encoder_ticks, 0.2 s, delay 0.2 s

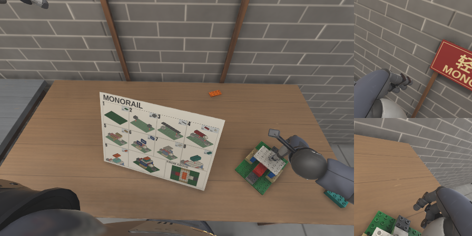R joints 39 66 -76 123 10 -74 112, 458 -303 91, 17 10 -98, 80 -59 8, 52, tips 15 1 124, 15 92 125, 6 43 74, -10 40 66, -22 39 60. L joints 13 78 40 139 67 -94 110, 418 370 560, 73 -39 -55, -52 -85 -8, 96, tips 15 12 123, 21 -106 124, 4 -106 125, -13 -107 122, -28 -104 102. Torso joints 781. Base. Head 13 55. Camera 118 17 681, 56 12 -82, 22 -98 0
2497,2799,1179,3449,2161,1204,3325,52,15,1,124,15,92,125,6,43,74,-10,40,66,-22,39,60,2199,2940,2505,3635,2806,974,3305,96,15,12,123,21,-106,124,4,-106,125,-13,-107,122,-28,-104,102,781,0,0,2048,2192,2678

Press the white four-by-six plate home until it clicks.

2472,2786,1169,3413,2129,1230,3340,51,14,2,124,15,93,125,6,43,74,-10,40,65,-21,39,60,2198,2955,2493,3631,2805,986,3315,96,15,12,123,21,-106,124,4,-106,125,-13,-107,122,-28,-104,102,780,0,0,2048,2192,2678
